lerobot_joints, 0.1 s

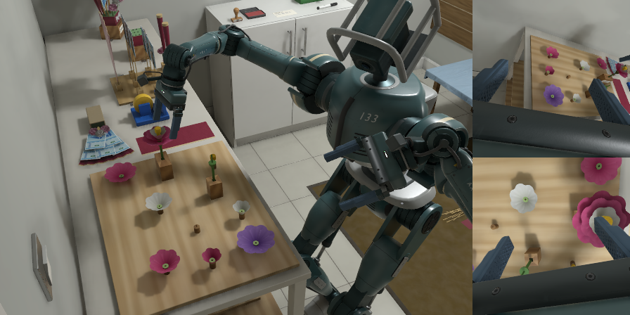R joints 122 64 -104 97 -85 87 35, 503 -358 258, 32 0 -95, -4 -100 -1, 110. L joints 56 68 -2 137 92 -81 -133, 378 220 386, 74 -49 -45, -41 -87 27, 110. Torso joints 333. Base. Camera 932 735 1021, -41 -68 -61, -84 55 -4
{"right_j1.pos": 121.8, "right_j2.pos": 64.1, "right_j3.pos": -104.2, "right_j4.pos": 97.0, "right_j5.pos": -84.7, "right_j6.pos": 87.3, "right_j7.pos": 34.6, "right_grip.pos": 100, "left_j1.pos": 55.8, "left_j2.pos": 68.5, "left_j3.pos": -2.0, "left_j4.pos": 137.0, "left_j5.pos": 92.0, "left_j6.pos": -80.9, "left_j7.pos": -133.5, "left_grip.pos": 100, "t1.pos": 332.6, "forward.pos": 0.0, "left.pos": 0.0, "turn_left.pos": 0.0}

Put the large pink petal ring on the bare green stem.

{"right_j1.pos": 118.9, "right_j2.pos": 63.0, "right_j3.pos": -105.5, "right_j4.pos": 86.9, "right_j5.pos": -85.5, "right_j6.pos": 83.9, "right_j7.pos": 25.6, "right_grip.pos": 100, "left_j1.pos": 55.8, "left_j2.pos": 68.5, "left_j3.pos": -2.1, "left_j4.pos": 137.0, "left_j5.pos": 92.0, "left_j6.pos": -80.9, "left_j7.pos": -133.5, "left_grip.pos": 100, "t1.pos": 332.7, "forward.pos": 0.0, "left.pos": 0.0, "turn_left.pos": 0.0}
